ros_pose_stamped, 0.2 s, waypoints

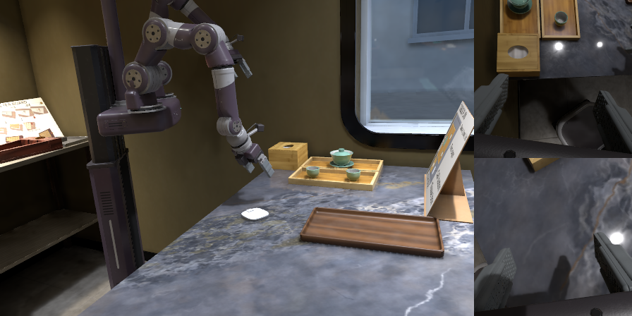R 431 -219 105, 44 36 -82, 63 -77 0, 86. L 419 183 418, 42 -39 -82, -67 -74 0, 94. Base. Camera 298 -1501 503, 4 96 -26, 100 -6 -8
right_pose: {position: {x: 0.4313, y: -0.2189, z: 0.1051}, orientation: {x: -0.899, y: -0.322, z: -0.280, w: 0.099}}
right_gripper: {position: 0.0863}
left_pose: {position: {x: 0.4188, y: 0.1832, z: 0.4183}, orientation: {x: 0.890, y: -0.345, z: 0.278, w: 0.109}}
left_gripper: {position: 0.0940}
base: {forward: 0.0000, left: 0.0000, turn_left: 0.000}

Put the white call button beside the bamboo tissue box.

right_pose: {position: {x: 0.4138, y: -0.2740, z: 0.1022}, orientation: {x: -0.908, y: -0.294, z: -0.283, w: 0.091}}
left_pose: {position: {x: 0.4189, y: 0.1832, z: 0.4182}, orientation: {x: 0.890, y: -0.345, z: 0.278, w: 0.109}}
